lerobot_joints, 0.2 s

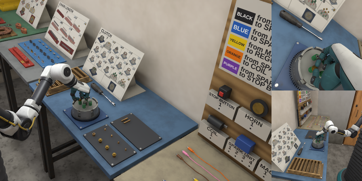R joints 25 1 89 -20 -88 38, 538 -296 952, -4 6 -100, 74 -67 -7, 0, tips 18 35 106, 20 56 108, 6 44 67, -10 41 60, -22 40 54. Torso joints 432. Base. Camera -543 -845 1852, 80 20 -57, 28 -96 7
{"j1.pos": 25.4, "j2.pos": 1.1, "j3.pos": 89.0, "j4.pos": -19.9, "j5.pos": -88.2, "j6.pos": 38.1, "grip.pos": 0, "thumb_x.pos": 17.8, "thumb_y.pos": 34.9, "thumb_z.pos": 106.4, "index_x.pos": 19.8, "index_y.pos": 55.5, "index_z.pos": 108.4, "middle_x.pos": 6.5, "middle_y.pos": 43.8, "middle_z.pos": 67.3, "ring_x.pos": -10.2, "ring_y.pos": 41.2, "ring_z.pos": 60.0, "little_x.pos": -21.7, "little_y.pos": 40.1, "little_z.pos": 54.2, "t1.pos": 431.7, "forward.pos": 0.0, "left.pos": 0.0, "turn_left.pos": 0.0}

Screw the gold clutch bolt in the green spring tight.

{"j1.pos": 31.1, "j2.pos": -3.2, "j3.pos": 77.4, "j4.pos": -34.5, "j5.pos": -96.4, "j6.pos": 66.2, "grip.pos": 0, "thumb_x.pos": 18.7, "thumb_y.pos": 43.3, "thumb_z.pos": 102.4, "index_x.pos": 20.7, "index_y.pos": 47.0, "index_z.pos": 103.4, "middle_x.pos": 6.5, "middle_y.pos": 44.8, "middle_z.pos": 65.6, "ring_x.pos": -9.9, "ring_y.pos": 42.1, "ring_z.pos": 58.4, "little_x.pos": -21.3, "little_y.pos": 40.5, "little_z.pos": 53.6, "t1.pos": 431.6, "forward.pos": 0.0, "left.pos": 0.0, "turn_left.pos": 0.0}
